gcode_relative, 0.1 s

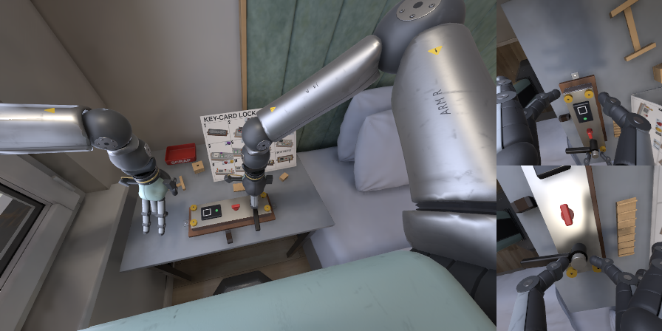R 421 -95 106, 0 0 -100, 98 -18 0, 32, tips 0 -25 145, 23 102 129, 0 24 147, -23 96 135. L 436 191 154, 0 -1 -100, 95 -32 0, 59, tips 0 39 145, 23 -100 131, 0 -38 147, -23 -99 132. Base. Camera 130 -14 657, 63 -13 -77, -20 -98 0

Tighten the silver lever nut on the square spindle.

T1 G91 G1 X0.0 Y0.0 Z0.0 A0.0 B0.0 C0.0 S28.8
T1 M100 (thumb) 0.0 2.1 0.1
T1 M100 (middle) 0.0 -1.7 0.1
T1 M100 (ring) 0.0 3.2 -2.7
T2 G91 G1 X0.0 Y0.0 Z0.0 A0.0 B0.0 C0.0 S59.4
